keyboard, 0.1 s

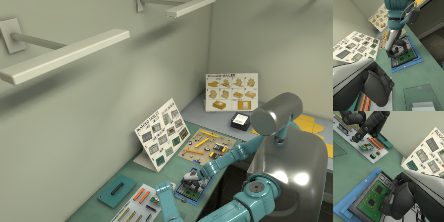R 107 1138 949, -1 100 -4, -84 1 54, 8, tips 18 30 107, 18 64 108, 6 43 74. L 3 1075 832, 0 100 0, -13 0 -99, 0, tips 21 -44 80, 18 -47 124, 6 -43 74. Base. Camera 1145, -1 55 84, 100 2 0

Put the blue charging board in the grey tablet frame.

R> d1 r7 w3 x1
